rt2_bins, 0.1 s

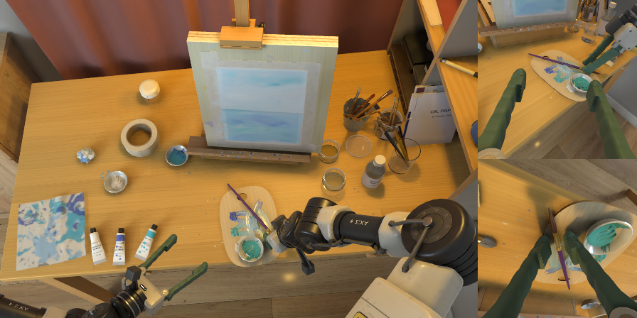R 559 -298 766, 27 23 -93, -57 82 4, 20. L 493 -80 879, 66 -66 -37, -71 -71 0, 90. Camera 208 -269 1967, 44 4 -90, -6 -100 -7

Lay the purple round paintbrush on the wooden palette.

0 127 127 136 128 128 128 208 128 128 128 128 128 128 69
